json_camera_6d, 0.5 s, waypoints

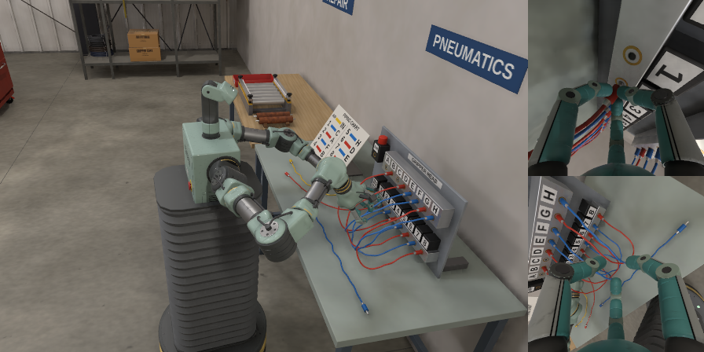R 330 123 1322, 56 60 58, -78 62 11, 32, tips 0 -24 146, 21 12 147, -20 12 147. L 513 125 1785, 86 50 3, 47 -82 33, 10, tips 0 10 142, 13 -7 143, -12 -5 144. Base. Camera 1112, 4 -85 -52
{"right": {"position": [0.330, 0.123, 1.322], "rotation": [0.292, 0.512, -0.808, -0.777, 0.619, 0.111], "gripper": 0.032, "thumb": [0.000, -0.024, 0.146], "index": [0.021, 0.012, 0.147], "middle": [-0.020, 0.012, 0.147]}, "left": {"position": [0.513, 0.125, 1.785], "rotation": [-0.186, 0.269, 0.945, 0.470, -0.820, 0.326], "gripper": 0.010, "thumb": [0.000, 0.010, 0.142], "index": [0.013, -0.007, 0.143], "middle": [-0.012, -0.005, 0.144]}, "base": [0.000, 0.000, 0.000]}

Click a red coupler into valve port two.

{"right": {"position": [0.330, 0.123, 1.322], "rotation": [0.292, 0.511, -0.809, -0.772, 0.625, 0.117], "gripper": 0.031, "thumb": [0.000, -0.024, 0.147], "index": [0.021, 0.012, 0.147], "middle": [-0.020, 0.012, 0.147]}, "left": {"position": [0.526, 0.123, 1.788], "rotation": [-0.186, 0.268, 0.945, 0.468, -0.822, 0.325], "gripper": 0.000, "thumb": [0.000, 0.005, 0.140], "index": [-0.011, 0.000, 0.128], "middle": [0.011, 0.001, 0.129]}, "base": [0.000, 0.000, 0.000]}
